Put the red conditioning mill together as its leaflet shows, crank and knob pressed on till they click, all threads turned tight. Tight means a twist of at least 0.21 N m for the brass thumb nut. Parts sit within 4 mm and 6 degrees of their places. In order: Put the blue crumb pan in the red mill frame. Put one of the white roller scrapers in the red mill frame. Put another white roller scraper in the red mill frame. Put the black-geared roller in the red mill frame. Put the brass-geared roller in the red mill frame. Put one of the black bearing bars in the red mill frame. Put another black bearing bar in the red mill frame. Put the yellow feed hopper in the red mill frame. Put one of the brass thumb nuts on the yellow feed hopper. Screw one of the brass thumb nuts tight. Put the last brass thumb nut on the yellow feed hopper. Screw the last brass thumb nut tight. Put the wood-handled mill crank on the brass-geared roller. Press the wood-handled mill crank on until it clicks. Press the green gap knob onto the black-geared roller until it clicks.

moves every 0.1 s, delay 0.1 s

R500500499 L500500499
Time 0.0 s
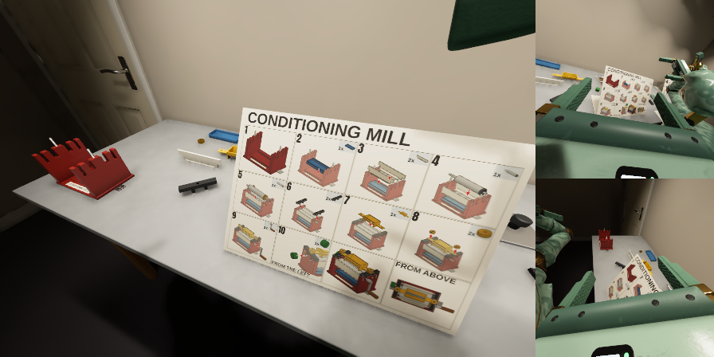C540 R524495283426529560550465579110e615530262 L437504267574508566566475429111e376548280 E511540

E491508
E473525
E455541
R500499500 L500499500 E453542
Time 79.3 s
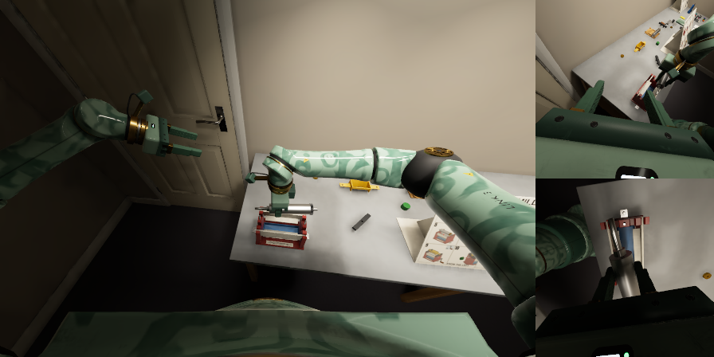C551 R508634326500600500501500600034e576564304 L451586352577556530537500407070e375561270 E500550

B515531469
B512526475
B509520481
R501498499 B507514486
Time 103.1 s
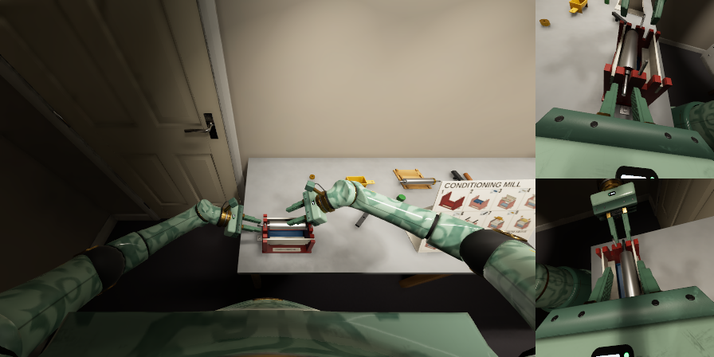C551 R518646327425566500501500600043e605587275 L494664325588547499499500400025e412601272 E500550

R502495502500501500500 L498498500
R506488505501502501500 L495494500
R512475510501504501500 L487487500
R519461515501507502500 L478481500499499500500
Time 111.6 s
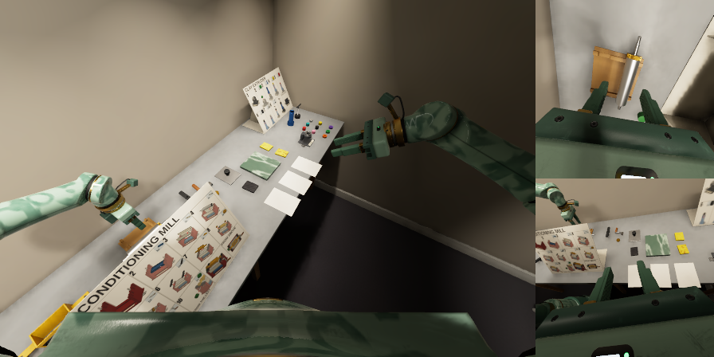C550 R548586351423556531537500593043e625562270 L381656325500600500586500448057e371564262 E500550

hold
L500507499
L499514498
L499518498
L499516498
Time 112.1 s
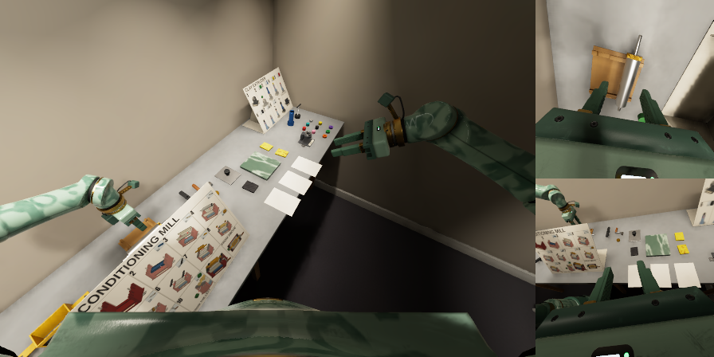C550 R548586351423556531537500593043e625562270 L380660324500600500586500448057e373567263 E500550

L499510498
hold
hold
hold
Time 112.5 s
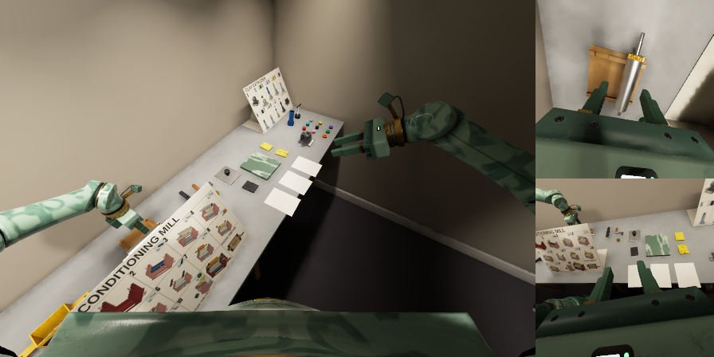C550 R548586351423556531537500593043e624562270 L380663324500600500586500448057e373568264 E500550

hold
L503503501
L506507502500501500500
L510513503500502500500
L512517504
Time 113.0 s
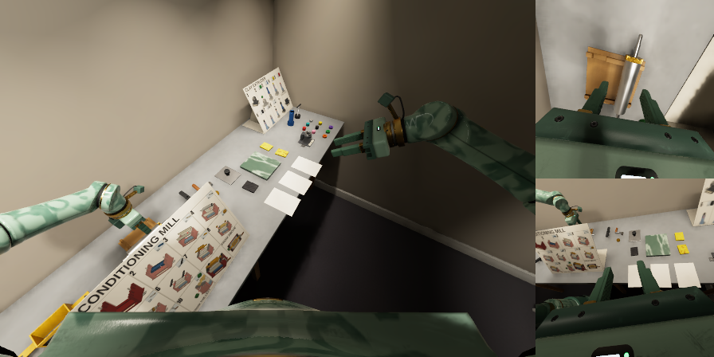C550 R548586351423556531537500593043e625562270 L382666325500600500585500447057e375570265 E500550

L508518503500501501500
L503517501
L501516500
L500516500
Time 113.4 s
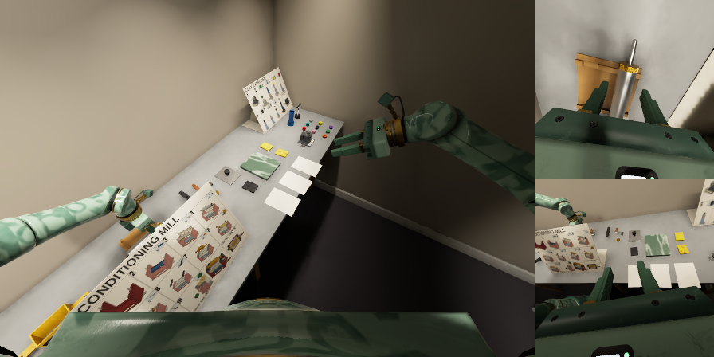C551 R548586351423556531537500593043e624562270 L385674325500600500584500446057e379575268 E500550

L500514500
L500512499
L500508500
L500505500
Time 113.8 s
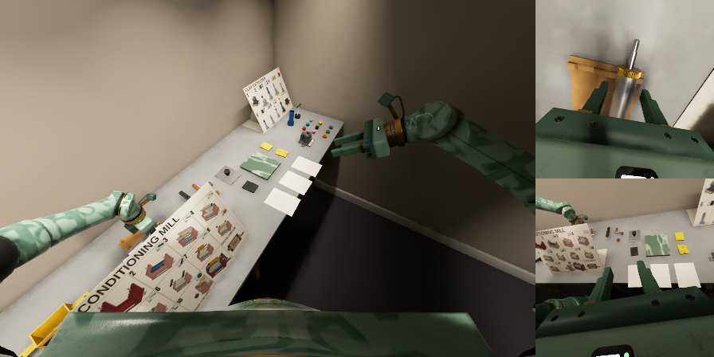C551 R548586351423556531537500593043e624562270 L385679325500600500584500446057e382578269 E500550

L500502500
hold
hold
L500499500501500500460
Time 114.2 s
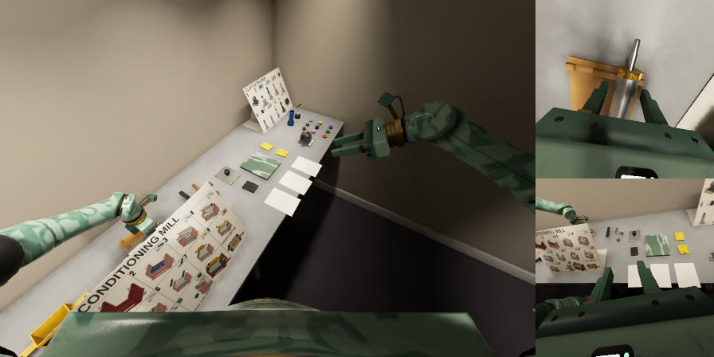C551 R548586351423556531537500593043e624562270 L385680325500600500584500446057e383579269 E500550

L500499500501500500460
L500500499500500500460
L500500499500500500490
L500500499500500500490
L500500499500500500490
hold
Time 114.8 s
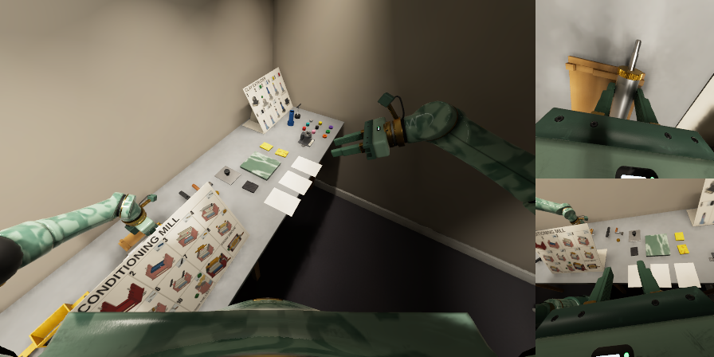C551 R548586351423556531537500593043e624562270 L385680325500600501584501446035e382579269 E500550

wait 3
R493500500500500500488 L500495500
R484500500 L500488500
R468500500501499501500 L501477501500501500500
R456500501501499502500 L504468502499503500500
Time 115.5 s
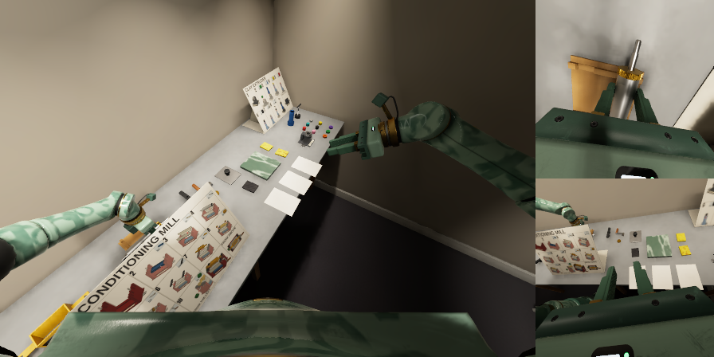C551 R541586351423555531537500593031e622564273 L385676325500600501584501446035e380576268 E500550

R445500502501500503500 L510458507499507500500
R439501502501500503500 L517451512499512500500
R436501502501499503500 L522448516500516499500
R436501502502499503500 L525447518499518499500
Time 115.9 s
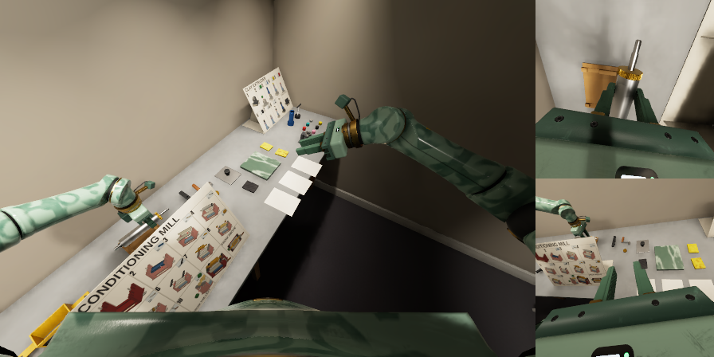C551 R516587352420552530535500594031e610569284 L391657330500600501574501433035e375566268 E500550

R437501502 L525446518499518500500
R437501502501500502500 L526445518500518500500
R442500502501500503500 L526445518500518500500
R449500501501500503500 L527445518499519500500
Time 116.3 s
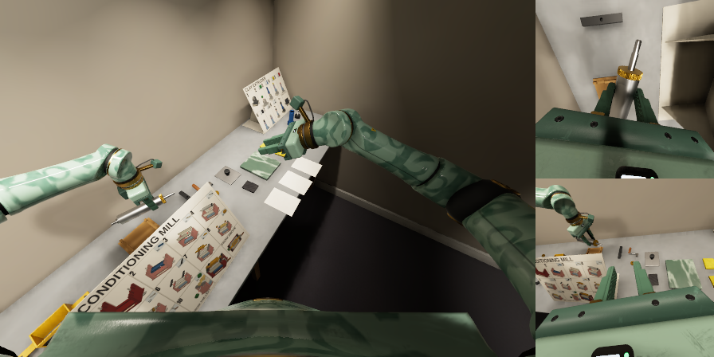C551 R490588353418549530534500594031e593573295 L401635337500600501555501416035e375558272 E500550

R463500500 L527445518499519500500
R478500500501500501500 L526445518500519500500
R491500500 L527444518500519500500
L526444518500519500500
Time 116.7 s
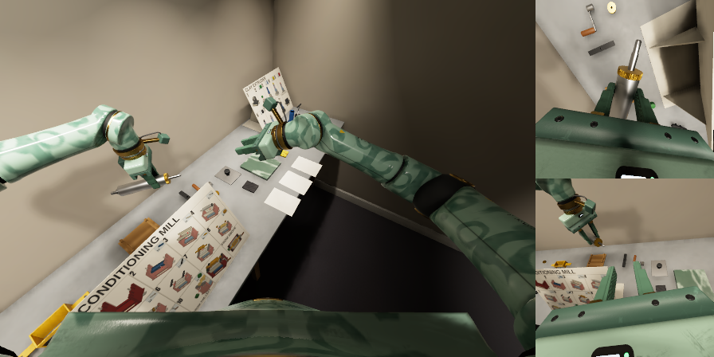C551 R478588353417547530534500594031e584574298 L412612344500600500530500404035e378549280 E500550

L526444518500518500500
L526445518500518500500
L526445518500519500500
L525445518500519500500
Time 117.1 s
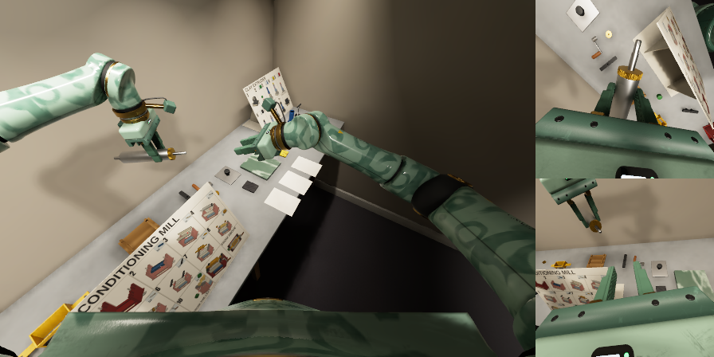C551 R478588353417547530534500594031e584574298 L422590352501600500503500400035e386538289 E500550

L525445517500518500500
L525446517500518501500
L523449515500517501500
L521455514501515501500
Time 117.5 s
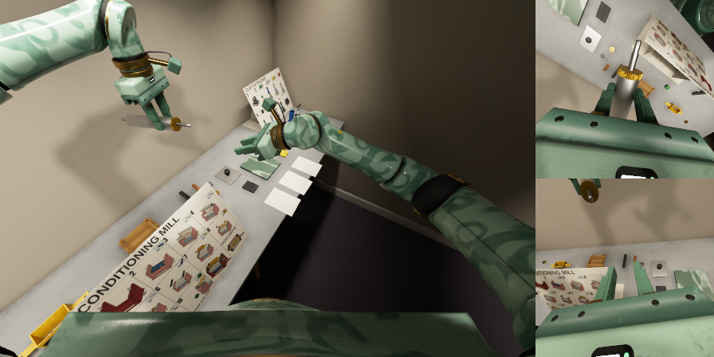C551 R478588354417547530534500594031e584574298 L432568359501600499476499403035e398524296 E500550

L515467510501511500500
L509479505501506500500
L503489502
L500495500500501501500
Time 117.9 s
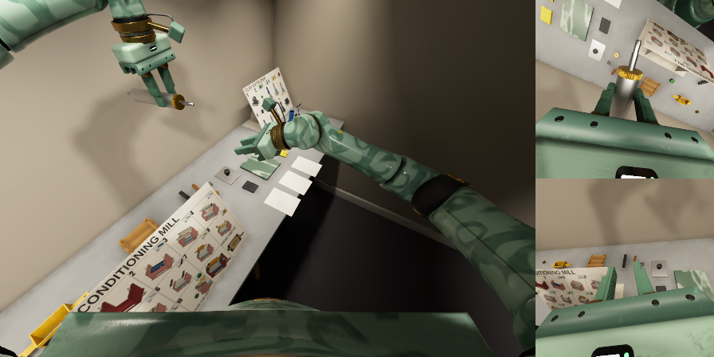C551 R478588354417547530534500594031e584574298 L437558363501600500466500406035e404518299 E500550

hold
hold
hold
R500499499 B499500504
B497501510
